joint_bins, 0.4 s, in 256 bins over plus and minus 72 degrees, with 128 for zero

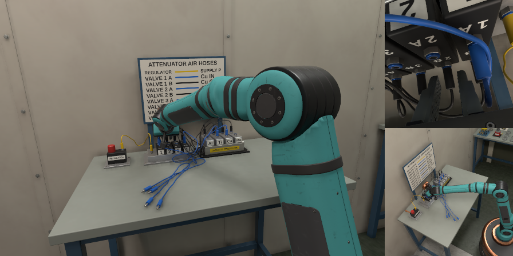R joints -14 12 93 -40 28 51, 933 145 93, 80 -12 -59, 15 99 0, 24. Camera -80 308 380, 93 -27 -24, -29 -96 -4

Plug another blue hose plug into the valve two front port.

128 126 129 129 129 127 55
